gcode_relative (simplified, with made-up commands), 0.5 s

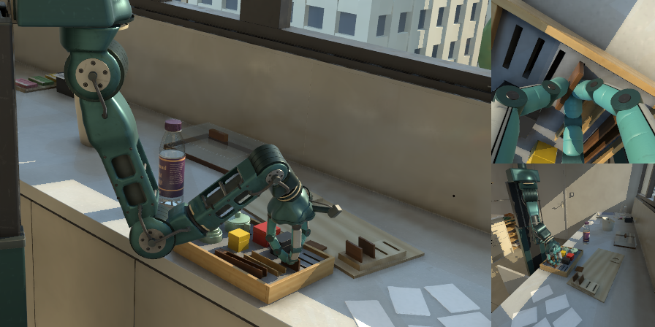R 475 -58 931, 7 3 -100, -90 -42 -8, 3, tips 0 -14 153, 7 4 152, -7 4 152. Base. Camera -145 -1353 1663, 34 87 -35, 94 -34 7

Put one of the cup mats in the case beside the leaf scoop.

G91 G1 X0.3 Y-0.2 Z0.5 A0.0 B0.0 C0.0 S11.4
M100 (thumb) 0.0 -13.0 2.7
M100 (index) 8.9 7.3 2.3
M100 (middle) -8.9 7.3 2.3
